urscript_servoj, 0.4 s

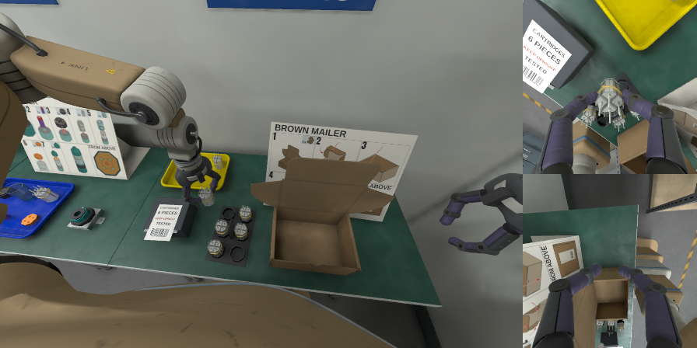R joints 144 50 -130 133 -71 25 -15, 293 -331 247, 0 0 -100, -100 0 0, 24, tips 0 -21 146, 0 20 147. L joints 107 34 -113 123 -72 4 -37, 325 237 137, 0 1 -100, 83 -56 0, 31, tips 0 24 146, 0 -24 146. Torso joints 527. Base. Head 12 52. Camera 93 15 590, 60 13 -79, 21 -98 0
servoj([2.5146, 0.8801, -2.2709, 2.3180, -1.2478, 0.4417, -0.2574]) # right
rq_move(206) # right
set_thumb([0.000, -0.021, 0.146]) # right
set_index([0.000, 0.020, 0.147]) # right
servoj([1.8757, 0.5928, -1.9635, 2.1457, -1.2566, 0.0713, -0.6457]) # left
rq_move(193) # left
set_thumb([0.000, 0.024, 0.146]) # left
set_index([0.000, -0.024, 0.146]) # left
set_torso([0.527])
set_base([0.000, 0.000, 0.0000])
set_head([0.2090, 0.9078])

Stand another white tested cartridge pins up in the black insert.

servoj([2.5130, 0.8809, -2.2716, 2.3185, -1.2468, 0.4392, -0.2573]) # right
rq_move(205) # right
servoj([1.8899, 0.3017, -1.9354, 2.3554, -1.1804, 0.0210, -0.2561]) # left
rq_move(222) # left
set_thumb([0.000, 0.006, 0.139]) # left
set_index([0.000, 0.002, 0.136]) # left
set_head([0.2076, 0.9057])
